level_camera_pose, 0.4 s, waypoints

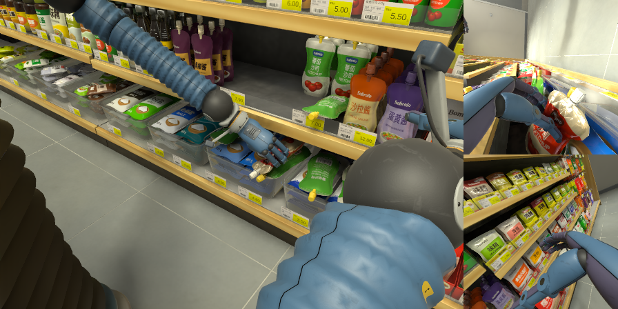R 286 209 342, 33 26 91, 94 0 -34, 116, tips 15 -27 139, 23 111 142, 6 111 142, -11 111 137. L 116 584 788, 56 78 28, -56 11 82, 37, tips 15 3 142, 23 -48 143, 6 -49 143, -11 -48 138. Camera 866, -1 58 81, 100 2 0
R572552335533526591594500466116t500500500i500500500m500500500r500500500 L529646447556578528444511582037t500500500i500500500m500500500r500500500

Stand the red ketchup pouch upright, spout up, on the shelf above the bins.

L529646447556578528444511582017t500495501i499506499m500504499r500506500
